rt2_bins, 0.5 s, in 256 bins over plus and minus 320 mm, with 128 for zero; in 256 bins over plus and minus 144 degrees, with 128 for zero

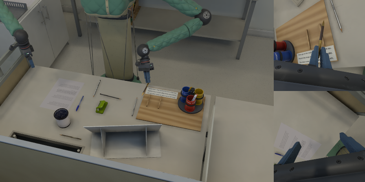R 563 -424 220, 0 0 -100, -78 -63 0, 110. L 541 390 122, 54 23 -81, -45 -73 -51, 7. Base. Camera 1947 601 1519, -67 -14 -72, -17 98 -3

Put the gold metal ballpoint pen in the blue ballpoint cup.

0 128 128 128 128 128 128 0 135 172 154 148 148 114 255 128 128 128
